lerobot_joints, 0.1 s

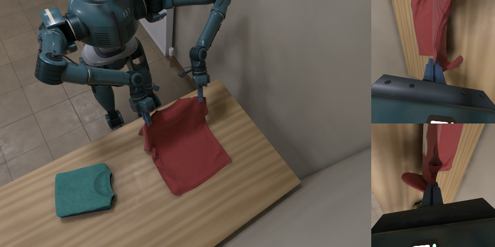R joints 116 14 -126 112 -117 62 -2, 496 -53 997, 60 -4 -80, 75 35 55, 3. L joints 109 60 -122 120 -124 44 -37, 509 217 1000, 60 -21 -77, -70 31 -64, 3. Torso joints 430. Base. Camera 954 -241 2010, -33 29 -90, 53 85 8
{"right_j1.pos": 116.3, "right_j2.pos": 14.4, "right_j3.pos": -126.2, "right_j4.pos": 112.4, "right_j5.pos": -116.9, "right_j6.pos": 62.3, "right_j7.pos": -2.1, "right_grip.pos": 2, "left_j1.pos": 109.5, "left_j2.pos": 60.4, "left_j3.pos": -122.2, "left_j4.pos": 120.4, "left_j5.pos": -123.6, "left_j6.pos": 44.3, "left_j7.pos": -36.7, "left_grip.pos": 2, "t1.pos": 429.8, "forward.pos": 0.0, "left.pos": 0.0, "turn_left.pos": 0.0}

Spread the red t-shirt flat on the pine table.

{"right_j1.pos": 116.3, "right_j2.pos": 14.4, "right_j3.pos": -126.2, "right_j4.pos": 112.4, "right_j5.pos": -116.8, "right_j6.pos": 62.3, "right_j7.pos": -2.2, "right_grip.pos": 0, "left_j1.pos": 109.5, "left_j2.pos": 60.4, "left_j3.pos": -122.2, "left_j4.pos": 120.4, "left_j5.pos": -123.5, "left_j6.pos": 44.3, "left_j7.pos": -36.7, "left_grip.pos": 1, "t1.pos": 429.8, "forward.pos": 0.3, "left.pos": 0.0, "turn_left.pos": 0.0}
